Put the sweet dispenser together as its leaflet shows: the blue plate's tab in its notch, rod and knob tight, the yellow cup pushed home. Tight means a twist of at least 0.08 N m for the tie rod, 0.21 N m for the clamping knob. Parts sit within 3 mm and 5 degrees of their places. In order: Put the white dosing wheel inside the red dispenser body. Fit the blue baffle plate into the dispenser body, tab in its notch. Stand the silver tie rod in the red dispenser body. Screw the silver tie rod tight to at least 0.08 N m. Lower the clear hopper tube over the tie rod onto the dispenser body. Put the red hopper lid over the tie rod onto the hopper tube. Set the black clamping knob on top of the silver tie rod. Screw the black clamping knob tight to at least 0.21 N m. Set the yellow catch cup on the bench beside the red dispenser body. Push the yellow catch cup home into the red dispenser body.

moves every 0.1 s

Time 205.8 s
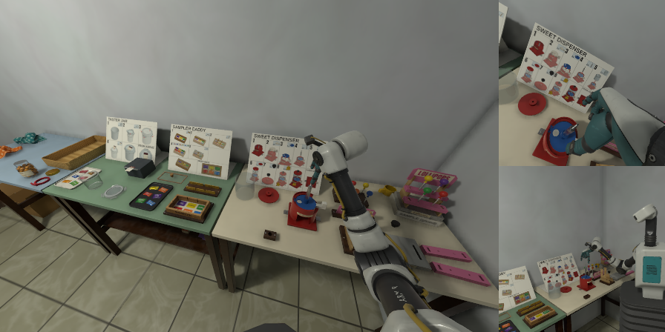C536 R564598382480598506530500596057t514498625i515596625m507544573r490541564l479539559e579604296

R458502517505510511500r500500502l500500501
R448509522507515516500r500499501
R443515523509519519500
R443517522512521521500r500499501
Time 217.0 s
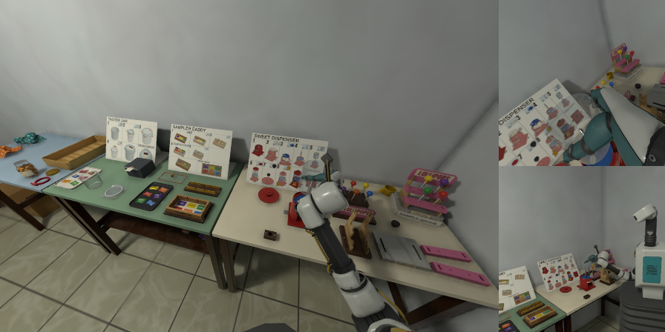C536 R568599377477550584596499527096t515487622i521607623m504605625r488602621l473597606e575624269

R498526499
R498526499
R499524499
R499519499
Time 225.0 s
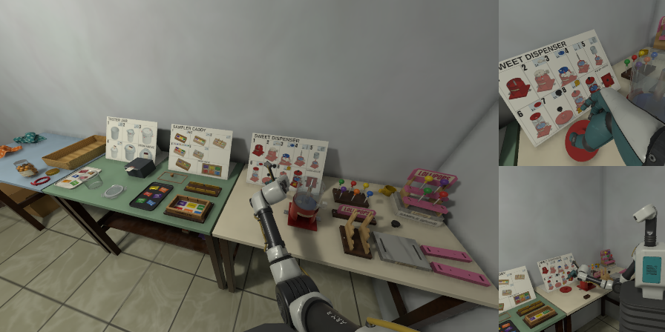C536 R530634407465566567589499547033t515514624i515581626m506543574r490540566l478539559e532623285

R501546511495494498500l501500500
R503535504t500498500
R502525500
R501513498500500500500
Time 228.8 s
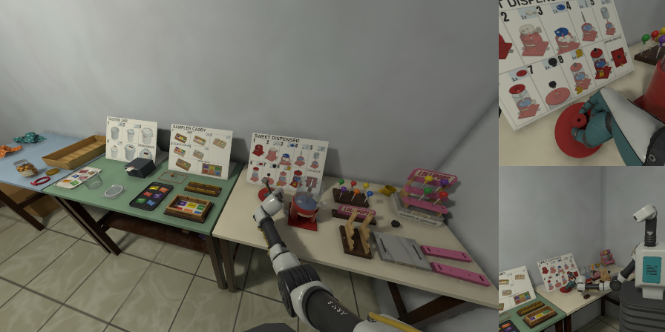C536 R529659412463569562586500551015t516525624i516566625m507543565r490541558l478540553e533620290

hold
hold
Rm500501499r500501499l500501499
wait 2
R500486498m500501499r500501499
R500473497
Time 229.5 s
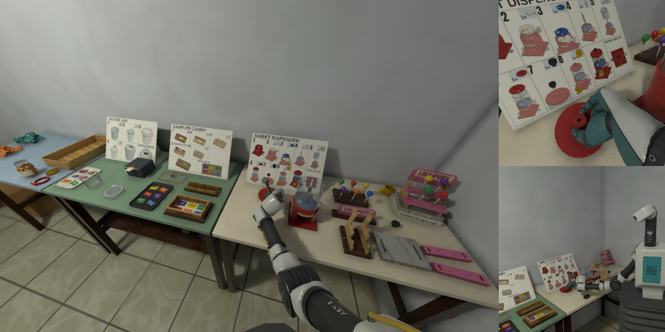C536 R529658412463569562586500551016t515525624i516566625m507545563r490542557l478542551e533620290

R500456494500501500500t501510498i501490498r500501499
R500446488500503500500
R502437481500504500500t501513497i501488496
R504434474500505500500t502515496i502485495
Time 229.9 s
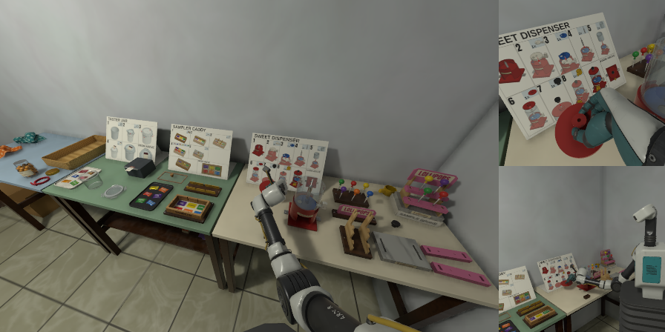C536 R530639408465569563587500548016t515525624i515566625m507545563r490543556l478542551e532622287

R508434470500506500500t502517496i502484495
R511434468500507500500t502519495i503482495
R516436467500507500500t502521494i503480494
R521438467501507500500
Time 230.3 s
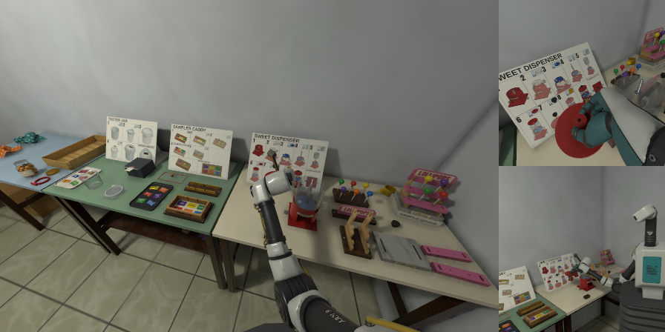C536 R535614396470569566591500541015t515525624i515566625m507545562r490543556l478542551e531623285

R529442466501507500500
R536447467500507500500
R546457470500506499500
R552469475500506499500
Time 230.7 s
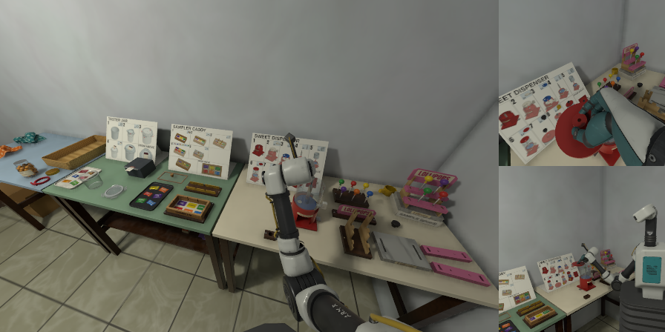C536 R549594384476569569595500533015t515525624i515566625m507545562r490543556l478542551e539621289

R552488483500505500500
R545502491500504500500
R528514496
R512516498
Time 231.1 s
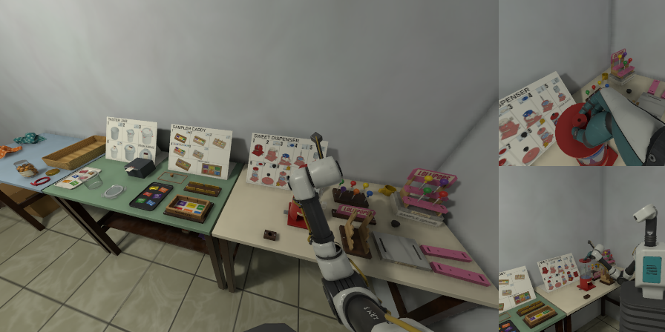C536 R565593380480569570596500528015t515526624i515566625m507545562r490543556l478542551e563620286

R502511499
hold
R499499499
hold
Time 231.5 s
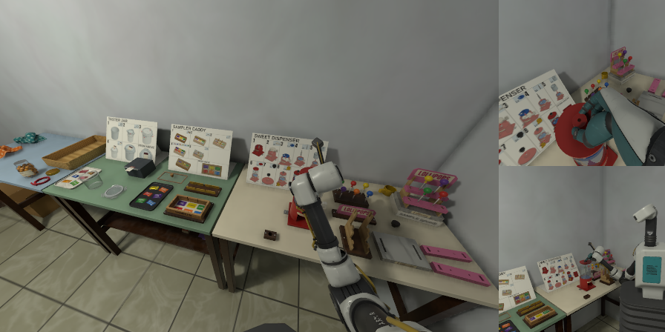C536 R567597380480569570596500528015t515526624i515566625m507545562r490543556l478542551e565621283

hold
R499502499501500500500
R499506500
R499509500501500500500
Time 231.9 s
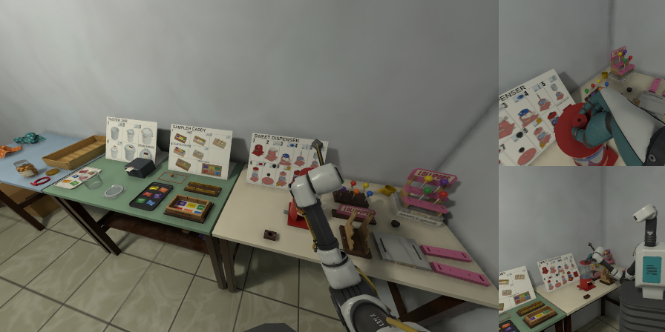C536 R567599380480568570596500528015t515526624i515566625m507545562r490543556l478542551e565622282

R499508499
R499510498
R499511498
R499511499
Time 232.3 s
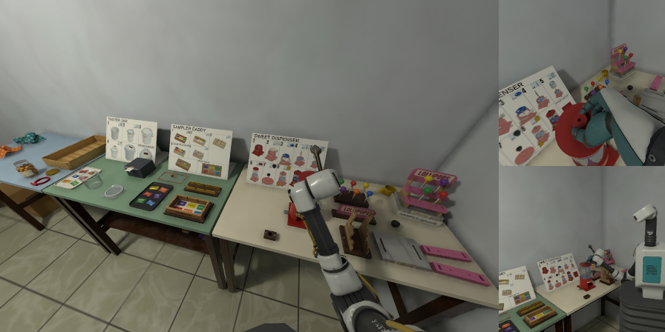C536 R567603380480568570596500528015t515526624i515566625m507545562r490543556l478542551e565623279

R499510499
R499509499
R499506499
R499502499
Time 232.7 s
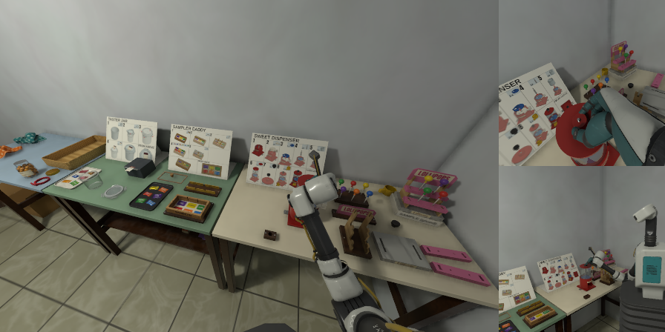C536 R567608380480568571596500528015t516525624i515566625m507545562r490543556l478542551e565625277

R499501499
hold
hold
R499500501
R498499502
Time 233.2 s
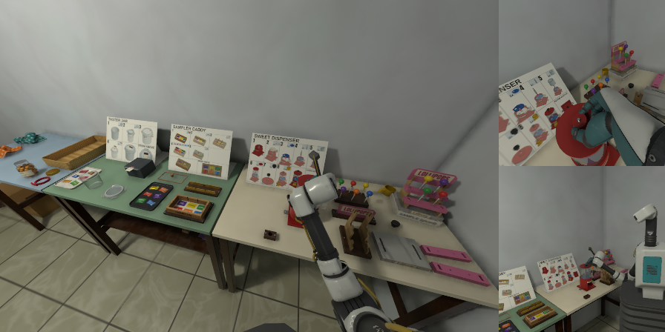C536 R567608381480568571596499528015t516525624i515566625m507545562r490543556l478542551e565625277

R498500501
R499499500
R499499498
hold
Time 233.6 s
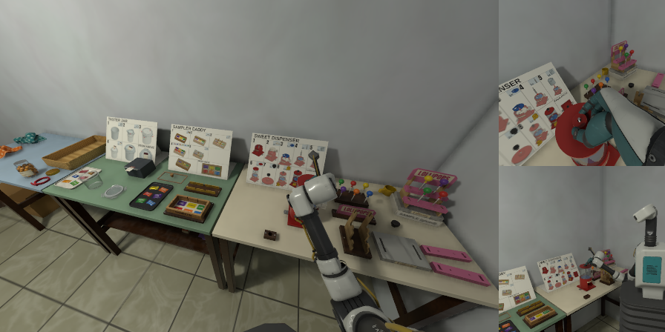C536 R567608381480568571596500528015t515525624i515566625m507545562r490543556l478542551e565625277

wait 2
Rt500511497i501490497
R499498499t499500500i500499500
R499497499t500498500i500502500
R499495499t500496500i500504500
R500485497t500490500i500511500m500499503r500499502l500500501
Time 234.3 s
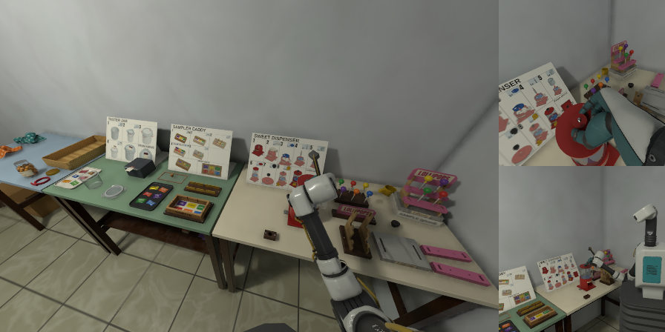C536 R567607380480568570596500528021t515522624i515570625m507545563r490543556l478542551e565625277

R501475494t500489500i500513500m500499506r500497503l500499504
R501470492t500493500i500508500r500498506l500499503
R501471492t500498500m500500506r500499504l501498505
R500481495m500500506r500500503l501500503
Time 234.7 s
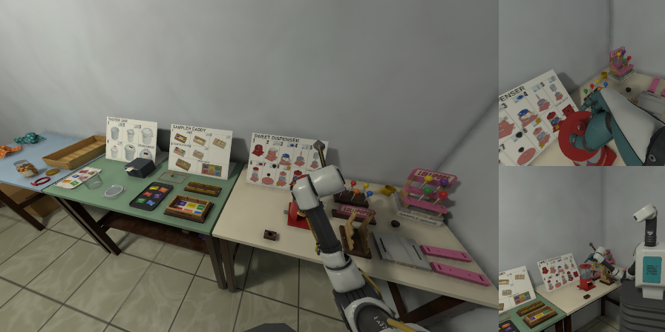C536 R568597378480568571596500528034t515513624i515580625m507544570r490540562l478540556e567622281

Rr500500502
R499497499r500500502l500500502
Rm500500501r500500502
Rr500500502
Rr500500502 B499498500
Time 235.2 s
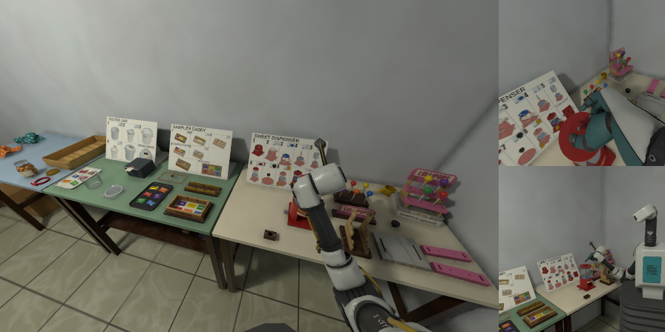C536 R568596378480568571596500528033t515513624i515580625m507544574r490540564l478540559e567621282

Rl501499501 B496494500
B492487500
B488480500
B485474500
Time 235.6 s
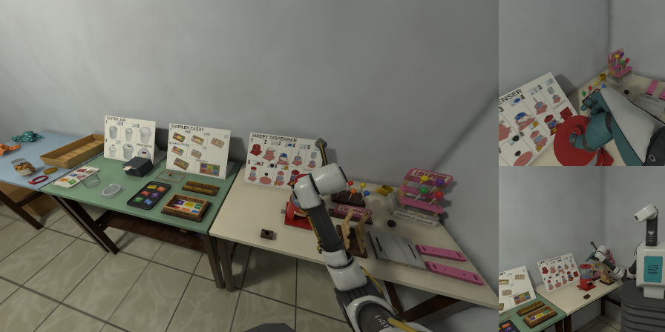C536 R569596378480568571596499527033t515513624i515580625m507544574r490540566l479539560e570621281

B482469500
B480465500
B480464500
B479464500
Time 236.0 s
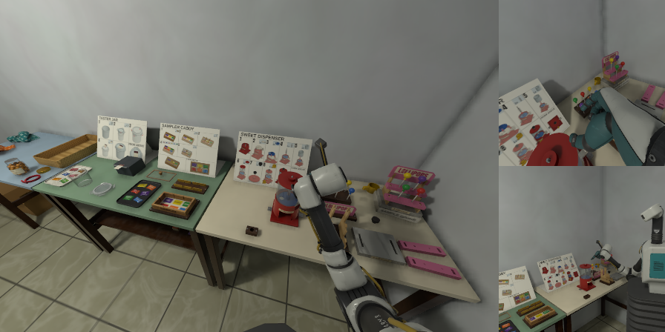C536 R568596378480568571596500528033t515513624i515580625m507544574r490540566l479539560e568621282

B480465500
B481468500
B483472500
B486477500
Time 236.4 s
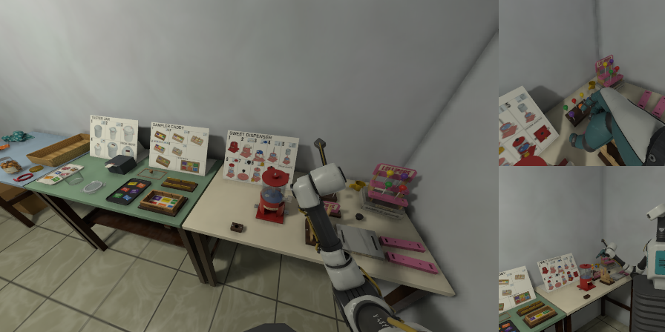C536 R567596378480568571596500528033t515513624i515580625m507544574r490540566l479539560e568621282

B490482500
B494489500
hold
hold
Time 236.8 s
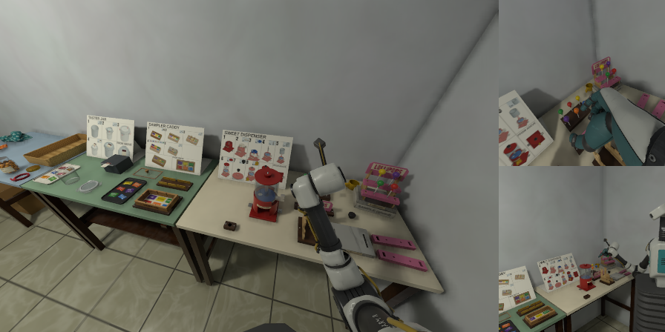C536 R567596378480568571596500528033t515513624i515580625m507544574r490540566l479539560e565621282

hold
hold
hold
hold
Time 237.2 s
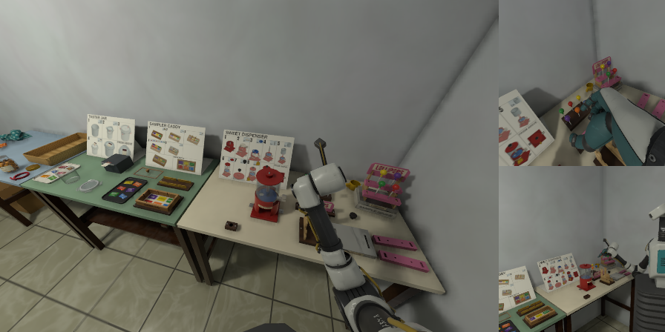C536 R568596378480568571596500528033t515513624i515580625m507544574r490540566l479539560e568621282

hold
hold
hold
hold
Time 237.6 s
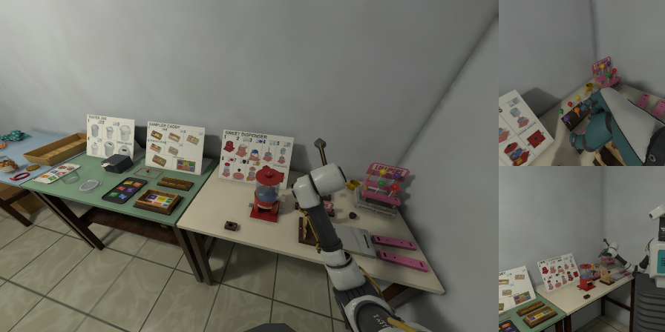C536 R568596378480568571596500528033t515513624i515580625m507544574r490540566l479539560e567621282

hold
R510506500495495498500
R522514501490490496500
R532520501485484494500
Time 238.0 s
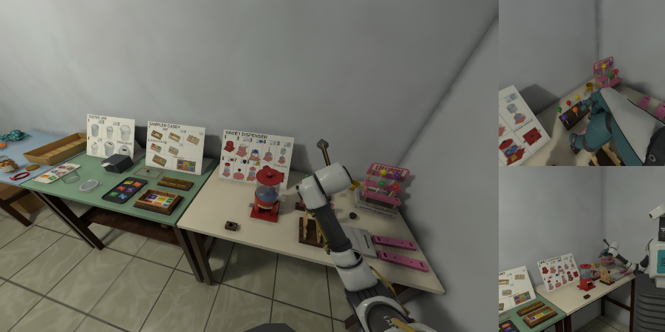C536 R572599378478573565594499534033t515513624i515580625m507544574r490540566l479539560e578618280

R534521501481480492500
R534521501479478489500
R532520502478476486500
R530521503479475484500
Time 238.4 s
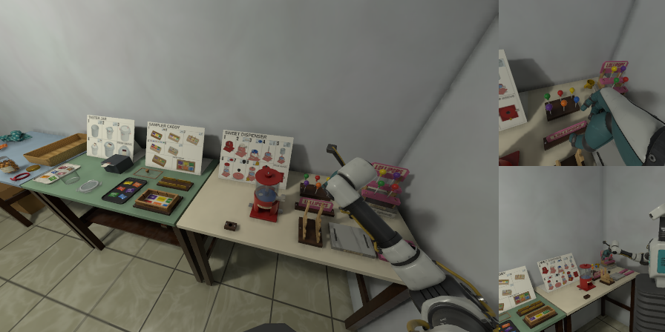C536 R585609378475590535581500559033t515513624i515580625m507544574r490540566l479539560e602599276

R531522504480475482500
R534525504483476481500
R537529503485476480500
R543533501490483485500
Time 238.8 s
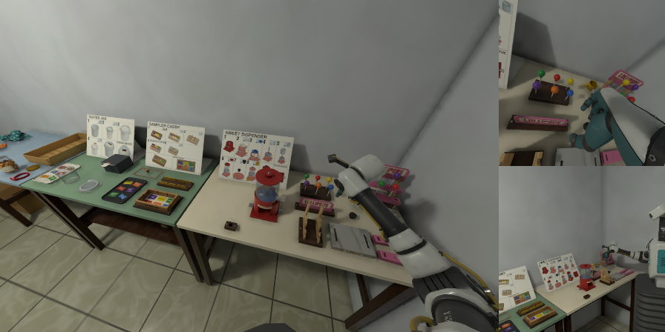C536 R599620378492600505556500583033t515513624i515580625m507544574r490540566l479539560e603597278

R548537499495490491500
R551541498
R549542498500499498500
R538539499
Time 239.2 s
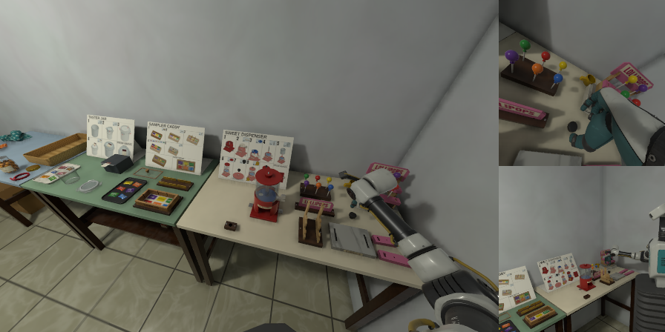C536 R619636378500600500548501588033t515513624i515580625m507544574r490540566l479539560e605596275

R525535499
R511528500
R503523499
R499514499
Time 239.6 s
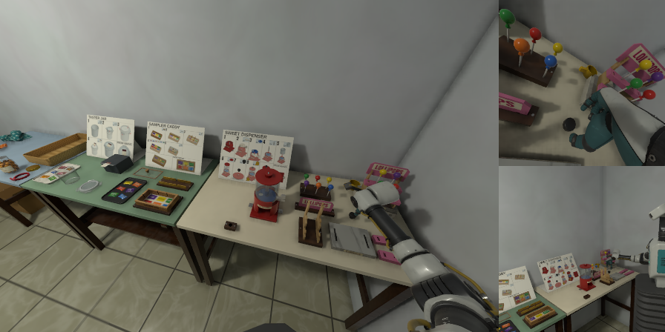C536 R626648378500600500548500587033t515513624i515580625m507544574r490540566l479539560e601600276

hold
hold
hold
R498507499t500505500i500495500
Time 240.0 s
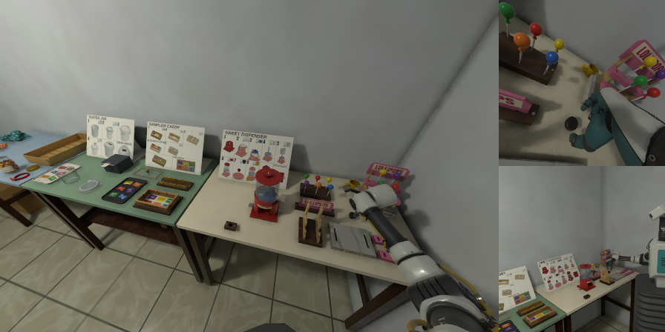C536 R626651378500600500549500587033t515513624i515580625m507544574r490540566l479539560e600601276

R498516499
R499520499t500505500i500495500
R499516499t500504500i500494500
R499509499t500504500i500494500
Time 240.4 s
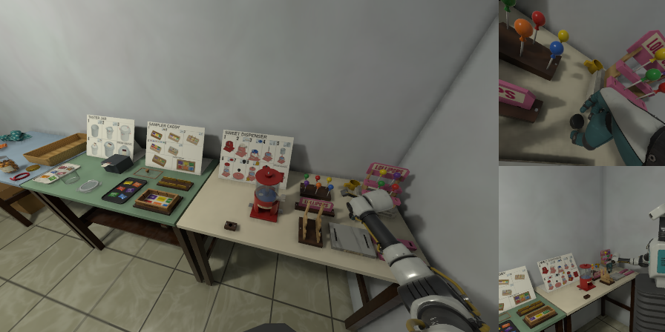C536 R626658378500600500549500587025t515519624i515574626m507544574r490540566l479539560e597604277

R499503499t500504500i500494500
Rt500504500i500494500
Rt500504500i500494500
Rt500504500i501494500
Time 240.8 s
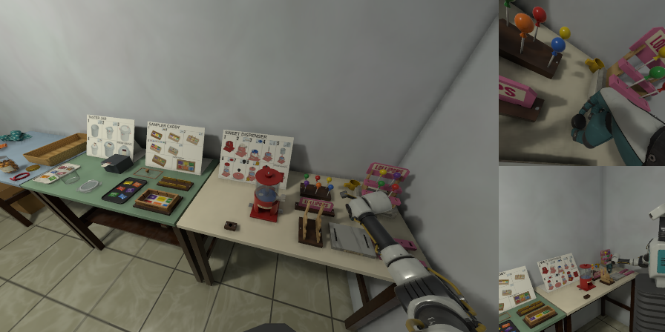C536 R626659378500600500549500587017t515523624i515567626m507544574r490540566l479539560e596605277

Rt500504499i501495498
Rt501512497i502488496m500500498r500501498l500501498
Rt502520494i503481493m500500497r500500497l500500497
Rt502522494i503480493m500500497
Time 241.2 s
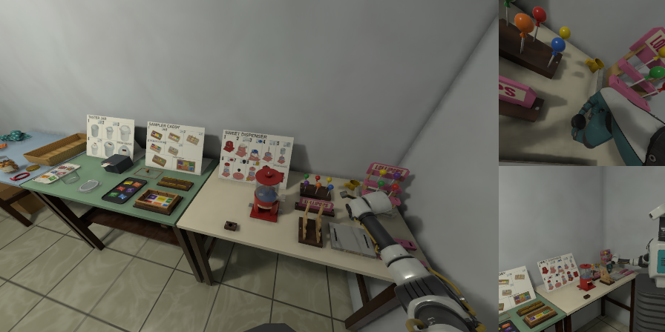C536 R626659378500600500549500587015t515524624i516565625m507544572r490540564l479539558e596605277

Ri503479493m500500497r500500497l501500497
Rm500500497r500500497
Rm500500497r500500497l501501498
Rm500500497r500500497l500500498
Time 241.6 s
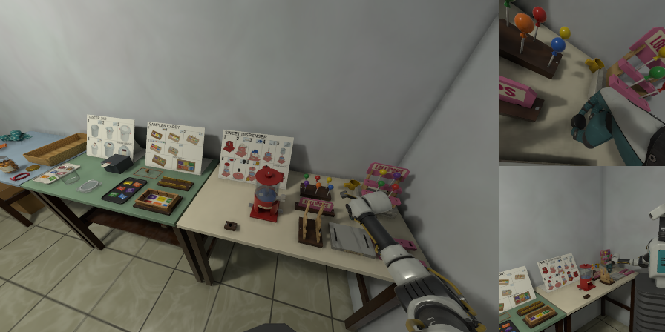C536 R626659378500600500549500587015t516524624i515564625m507544568r491540561l479540555e596605277

hold
Rm500500497r499501497l500500498
R499491499
R498480499i503480493m500500497l500501498
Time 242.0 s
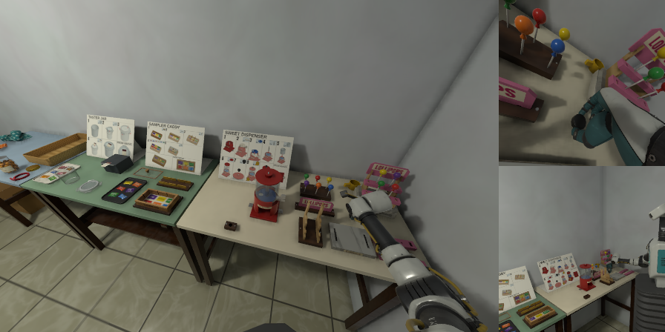C536 R626657378500600500549500587015t516524624i515564625m507544565r490541557l479540552e597605277

R493466499
R484456501m500501498r500502499l500501499
R471450503
R457449505
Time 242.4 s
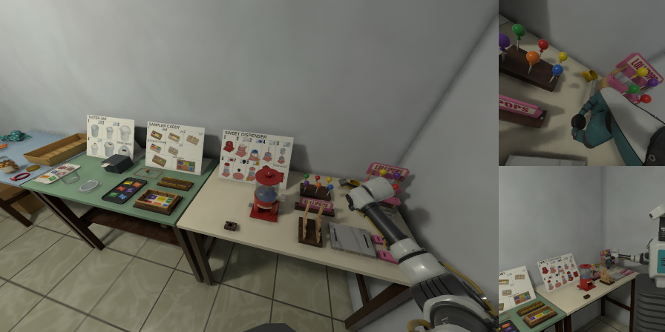C536 R618641379500600500549500587015t515524624i515564625m507545562r490542556l478541551e601600276

R447452506
R442456507
R439459508500498501500
R438462508500495501500
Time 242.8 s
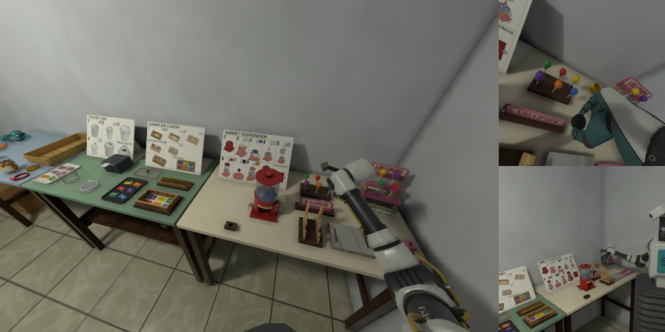C536 R599626382500600500548500588015t516524624i515564625m507545562r490542556l478541551e593604283

R439465508499487500500
R442468507499476500500
R446471506500468500500
R450474505500464500500
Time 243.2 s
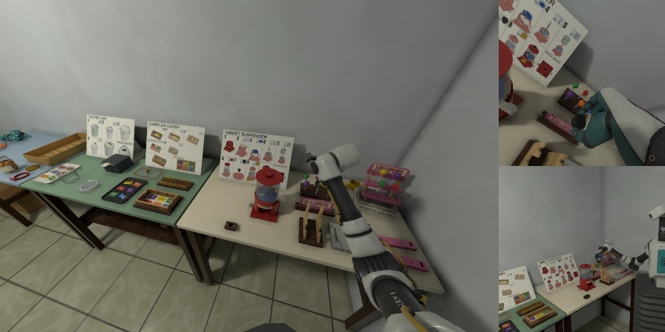C536 R576614385500600500522500598015t516524624i515564625m507545562r490542556l478541551e580607293

R454476505500463500500
R456478505500462501500
R457479505500462501500
R457480505500462501500
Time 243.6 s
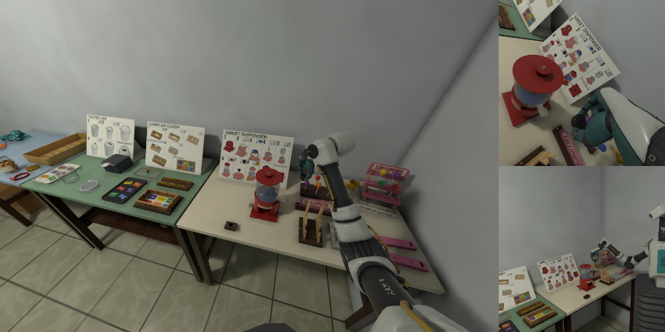C536 R559606387500600499471501596015t516524624i515564625m507545562r490542556l478541551e573604301

R456480505501462501500
R455480504501462501500
R452480504500462500500
R450480505500463500500
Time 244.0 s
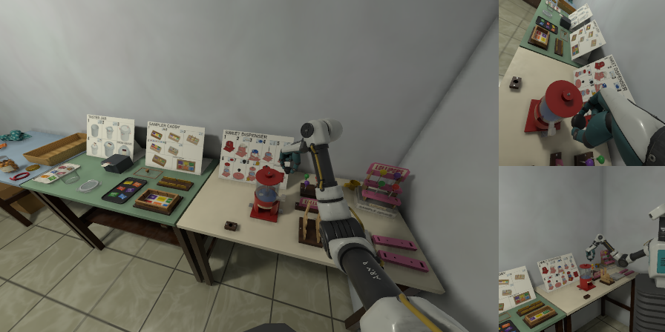C536 R541599389500600500427500569015t516524624i515564625m507545562r490542556l478541551e561597311

R450482506500467500500
R454486505501473500500
R464495503501481500500
R480506500500490500500
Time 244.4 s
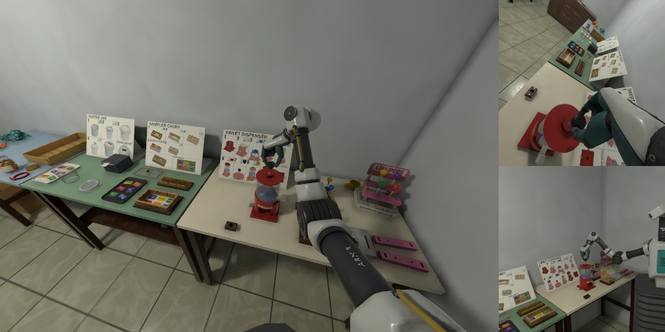C536 R523595392500600500406500535015t516524624i515564625m507545562r490542556l478541551e546587319

R493511499
hold
hold
hold
hold
